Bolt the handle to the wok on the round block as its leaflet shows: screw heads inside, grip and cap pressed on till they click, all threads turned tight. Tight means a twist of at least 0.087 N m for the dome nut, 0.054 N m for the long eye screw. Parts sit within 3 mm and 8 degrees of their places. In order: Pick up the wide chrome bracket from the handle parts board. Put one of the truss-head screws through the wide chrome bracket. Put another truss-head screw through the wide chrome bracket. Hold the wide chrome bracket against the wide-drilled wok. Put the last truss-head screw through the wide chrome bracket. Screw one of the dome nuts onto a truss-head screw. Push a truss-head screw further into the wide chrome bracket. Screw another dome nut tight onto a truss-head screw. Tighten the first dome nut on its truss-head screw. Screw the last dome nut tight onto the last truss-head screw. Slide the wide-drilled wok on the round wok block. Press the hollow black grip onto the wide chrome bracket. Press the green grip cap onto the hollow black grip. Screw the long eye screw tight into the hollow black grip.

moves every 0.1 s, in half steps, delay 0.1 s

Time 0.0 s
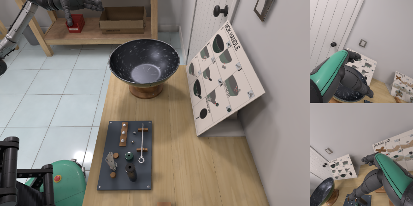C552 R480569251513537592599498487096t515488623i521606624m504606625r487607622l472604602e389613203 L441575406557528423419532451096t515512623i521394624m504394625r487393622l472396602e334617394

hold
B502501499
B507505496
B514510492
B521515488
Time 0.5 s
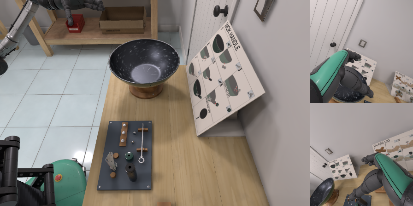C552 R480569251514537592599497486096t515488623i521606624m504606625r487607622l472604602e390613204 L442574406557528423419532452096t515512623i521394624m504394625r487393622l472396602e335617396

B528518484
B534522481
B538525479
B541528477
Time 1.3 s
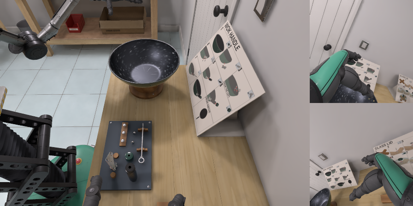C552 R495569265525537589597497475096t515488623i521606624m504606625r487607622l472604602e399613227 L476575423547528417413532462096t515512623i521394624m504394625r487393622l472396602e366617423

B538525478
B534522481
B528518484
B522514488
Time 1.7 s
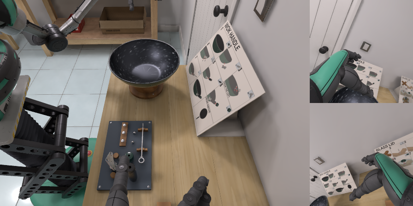C552 R504569272530537588595498468096t515488623i521606624m504606625r487607622l472604602e406613241 L495575431542528414411532467096t515512623i521394624m504394625r487393622l472396602e388617439

B515510492
B507505496
hold
hold
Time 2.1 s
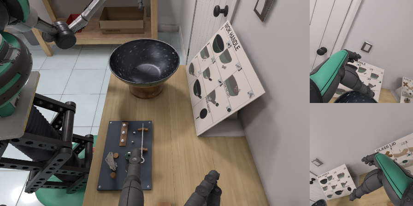C552 R507569273532537587594498467096t515488623i521606624m504606625r487607622l472604602e408613244 L500575432540528413410532469096t515512623i521394624m504394625r487393622l472396602e392617443

hold
hold
hold
hold
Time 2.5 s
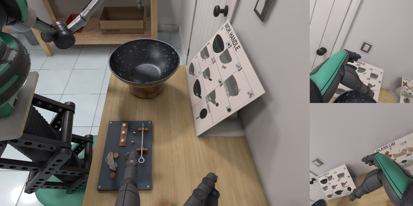C552 R506569273532537587594498467096t515488623i521606624m504606625r487607622l472604602e408613244 L499575432541528413411532469096t515512623i521394624m504394625r487393622l472396602e392617442

hold
hold
hold
hold
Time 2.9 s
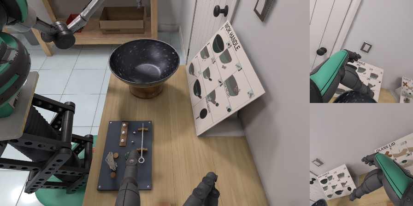C552 R506569273532537587594497467096t515488623i521606624m504606625r487607622l472604602e408613244 L499575432541528413411532469096t515512623i521394624m504394625r487393622l472396602e392617442

hold
Li499500500m500513500r500505501
Li496500500m500539491r500528499l501515506
Li495500500m501557468r501560478l505546502
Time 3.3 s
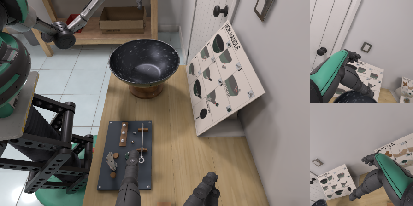C552 R506569273532537587594498467096t515488623i521606624m504606625r487607622l472604602e408613244 L499575432541528413411532469095t515512623i520394624m504410624r487402623l472399604e392617442

Li495500500m502547454r502559452l507563478
Lm502523460r504535447l506548454
Ll504520457
Lm501501492r500500488l500501478
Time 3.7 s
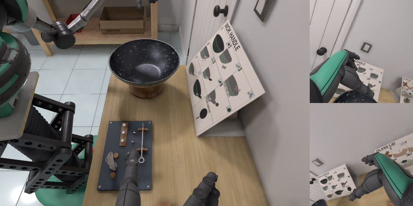C552 R506569273532537587594498467096t515488623i521606624m504606625r487607622l472604602e408613244 L499575432541528413411532469072t515512623i515395624m506456578r490460573l479463573e392617442

Lr500500497l501500496
Lm500500499l501500498
Rm500499500 Ll501500498
Ri498500500m500485500r500492501l500499501 Ll500500499
Ri496500500m500453485r500462496l502480507 Ll500499499
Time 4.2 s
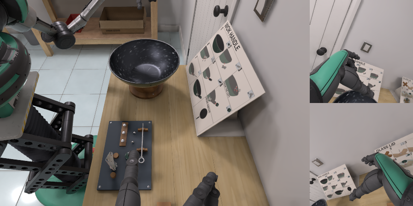C552 R506569273532537587594498467096t515488623i521606624m504603625r487605622l472604602e408613244 L499575432541528413411532469072t515512623i515395624m506456574r490460566l479462561e392617442

Ri495500500m501445465r502437471l505448498
Rm502457453r502446450l507437471
Ri498500500m502482464r502473451l505458452
Rr501495472
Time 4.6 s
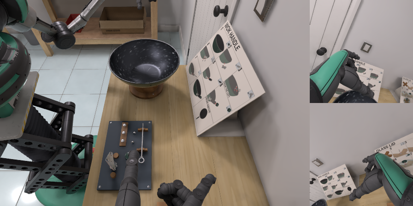C552 R506569273532537587594498467072t515488623i516604624m505546585r489541584l478543590e408613244 L499575432541528413411532469072t515512623i515395624m506456574r490460566l479461560e392617442

Rm501499494l501500484
Rl501500498
Rr500500499l501500498
Rr500500499
hold
Rl500500499
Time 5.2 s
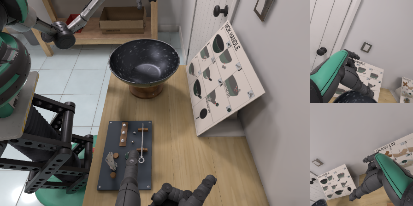C552 R506569273532537587594498467072t515488623i516605624m506544574r490540566l479539560e408613244 L499575432541528413411532469072t515512623i515395624m506456574r490460566l479461560e392617442

hold
R499494503504498500500t500504501i500497501 L498500496502502499500t500496501i500509502
R499482512520494504500t500509501i500491501 L495504489505506496500t500491502i500515502
R497466521537488507500t500511501i500489501 L491506477506510490500t500489501i500516501
R497446535556482511500t500513500i500488500 L488512466511516486500t500487500i500512500
R496432542570478515500t500512500i500488500 L486514456516520481500t500490500i500510500
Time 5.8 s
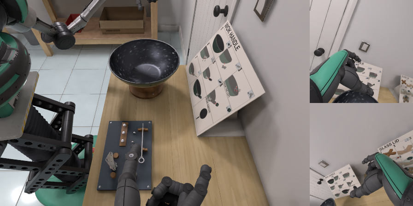C552 R506565275527526593596504471059t515496624i516597625m506544574r490540566l479539560e410614245 L498576430538529412411536473057t515504625i515409626m506456574r490460566l479461560e392618442

R494428534576476519500t500513500i500487500 L485516454517522481500t500489500i500512500
R493428523576474524500t500504500i500497500 L484516452516524481500t500488500i500512500
R494428514575472526500t500514500i500487500m500500498r500501498l500501498 L482516453516524481500t500489500i500510500
R495430509573470527500t500503500i500497500m499500500r500501500l500500499 L482514453517524481500t500490500
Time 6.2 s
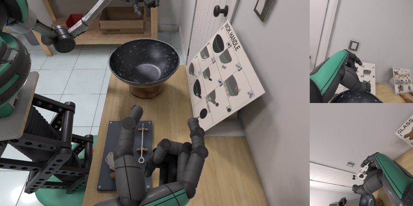C552 R504549282511478597596526495039t515510624i516583625m506544574r490540566l479539560e417616250 L495579420529535411414550491036t515490625i515423626m506456574r490460566l479461560e393620438

R501436497571468528500t500503500i500496500e535510536 L482514453517524481500t500491500
R505440487570466531500t500499500m500500501r500500501e534506535 L484514452516524481500t500496499i501508498m500500499r500500499l500500499
R507444481567466534500t500501500e530504530 L484516452516522481500t500501500i500501500m499500500r500499500
R509448478566464535500e524502526 L484516452516522481500t500498500m500500501
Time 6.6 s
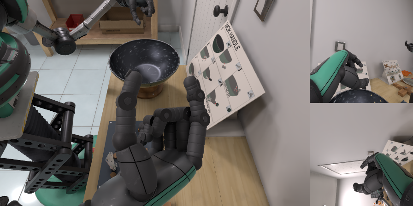C552 R504532281500430571584539538032t515514624i516579625m506544574r490541566l479539559e426617258 L490583409519542411423562514020t515479624i516432625m506456574r490460566l479461560e395621435

R513454472566464535500e522502523 L481514451517524481500t500491499i500506499m500500499r500500499
R517458465564462536500 L482512453517524481500t500497500i500498500m500500499r500500499
R521466465562460537500 L483516451516522481500i500498500m500500501r500500501l500500501
R525470464562458537500 L483514451515522480500m500500501r500500501
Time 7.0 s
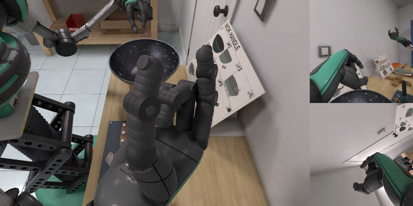C552 R506523274507408538563533570031t515515624i516579625m506544574r490541566l479539559e429617261 L487586400512550414434569531015t515475624i516434625m506456573r490460565l479461559e397621434

R528476462562456537500 L481514451516524481500
R533482462560456538500 L482514453517524481500
R538488464558454537500 L482514453517522481500
R534494468550460531500 L484512457514520482500
